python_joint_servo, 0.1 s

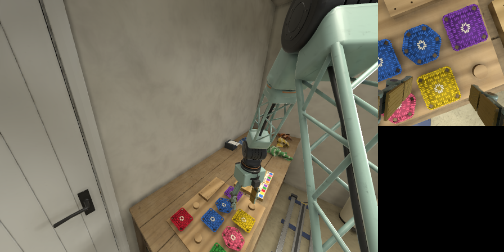R joints 9 28 130 -2 21 -23, 591 -94 133, 2 -1 -100, 26 -97 2, 112. Torso joints 125. Base. Camera 73 210 776, 94 0 -34, 0 -100 0
arm.servo_j([0.161, 0.480, 2.269, -0.028, 0.371, -0.400])
arm.gripper.move(0.112)
torso.move(0.125)
base.move(0.000, 0.000, 0.000)

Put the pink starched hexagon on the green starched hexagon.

arm.servo_j([0.119, 0.451, 2.361, 0.013, 0.329, -0.388])
